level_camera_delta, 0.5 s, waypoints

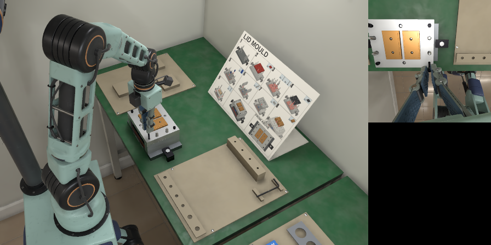R -111 913 835, 0 100 -1, 70 0 -71, 8. Base. Camera 1059, 1 73 68, 100 -1 0

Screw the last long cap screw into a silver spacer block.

R500512500500500500492 B500500500
